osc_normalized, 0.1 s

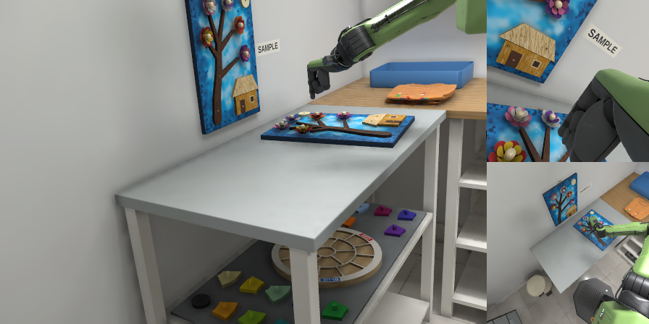R 430 -537 120, 27 -23 -93, 64 -68 36, 0, tips 21 44 80, 18 46 124, 6 44 74, -10 40 66. Base. Camera 231 766 379, 30 -90 -32, -96 -28 -10

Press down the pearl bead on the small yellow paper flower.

[-0.004, 0.000, 0.033, 0.000, 0.000, 0.000, 1.00, 0.000, 0.000, 0.000, 0.000, 0.000, 0.000, 0.000, 0.000, 0.000, 0.000, 0.000, 0.000, 0.000, 0.000, 0.000]
